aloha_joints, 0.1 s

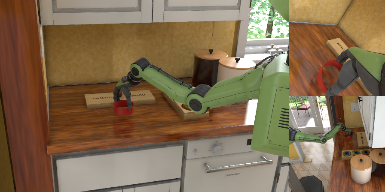R joints 51 19 58 -75 20, 707 -375 70, 0 0 -100, 86 -51 0, 87, tips 15 -5 125, 24 96 125, 6 97 125, -10 40 59. Torso joints 750. Base. Camera 109 905 710, 33 -86 -39, -93 -37 2
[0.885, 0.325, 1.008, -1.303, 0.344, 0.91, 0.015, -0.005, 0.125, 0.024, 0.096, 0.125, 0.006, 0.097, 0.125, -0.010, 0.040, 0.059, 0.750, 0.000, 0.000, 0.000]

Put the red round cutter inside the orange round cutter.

[0.817, 0.368, 1.183, -1.431, 0.418, 0.75, 0.015, 0.006, 0.127, 0.023, 0.090, 0.126, 0.006, 0.092, 0.125, -0.010, 0.041, 0.057, 0.750, 0.000, 0.000, 0.000]
